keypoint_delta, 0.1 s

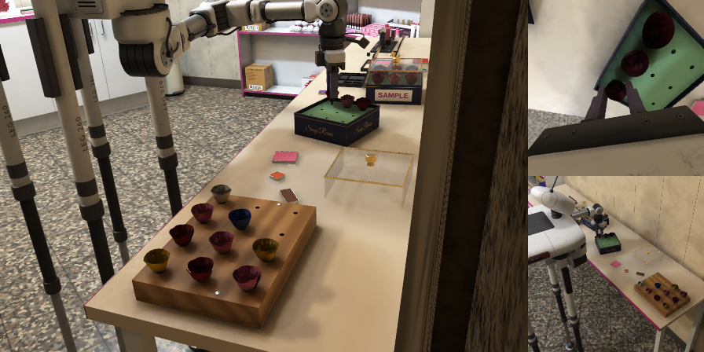R 166 421 1359, 0 100 0, 9 0 -100, 32. Base. Camera 510, -3 44 90, 100 6 0

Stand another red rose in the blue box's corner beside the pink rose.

R500510500499500516501500484 B500500500
